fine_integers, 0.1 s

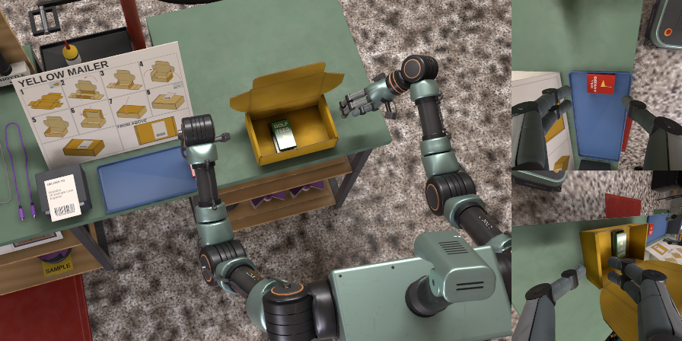R 619 -59 959, -4 62 -79, -5 79 62, 31, tips 0 -24 145, 12 24 147, -12 23 146. L 565 369 929, 11 4 -99, -99 -6 -12, 72, tips 0 45 145, 12 -44 146, -12 -44 146. Base. Camera -73 378 2583, 33 -9 -94, -16 -99 4
61865,-5886,95934,902,-29505,-10179,3085,0,-2440,14532,1151,2370,14652,-1152,2340,14626,56541,36946,92887,-22147,20736,-855,7222,0,4497,14506,1152,-4423,14629,-1151,-4447,14628,0,0,0

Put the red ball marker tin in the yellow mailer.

61976,-5970,95861,897,-29488,-10195,3110,0,-2388,14535,1151,2316,14681,-1151,2316,14636,56492,37110,92041,-22371,20622,-383,7269,0,4528,14506,1152,-4459,14630,-1151,-4483,14629,-7,12,2
